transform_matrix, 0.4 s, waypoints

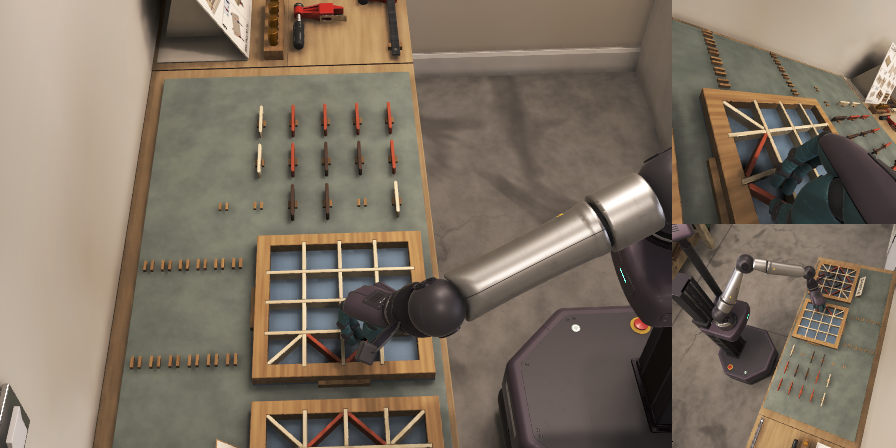R 616 249 51, 5 -3 -100, 66 -75 5, 10, tips 14 34 124, 24 59 125, 5 59 125, -10 42 56, -22 42 51. Base. Camera 658 1020 1254, -1 -64 -77, -100 3 -2
matrix: 0.751 0.659 0.048 0.616 0.660 -0.750 -0.026 0.249 0.019 0.051 -0.999 0.051; gripper: 0.010; thumb: 0.014 0.034 0.124; index: 0.024 0.059 0.125; middle: 0.005 0.059 0.125; ring: -0.010 0.042 0.056; little: -0.022 0.042 0.051
base: 0.000 0.000 0.000

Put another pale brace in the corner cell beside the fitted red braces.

matrix: 0.628 0.777 0.042 0.600 0.778 -0.628 -0.022 0.185 0.009 0.046 -0.999 0.073; gripper: 0.012; thumb: 0.015 0.033 0.124; index: 0.024 0.060 0.125; middle: 0.006 0.060 0.125; ring: -0.010 0.040 0.063; little: -0.022 0.040 0.056
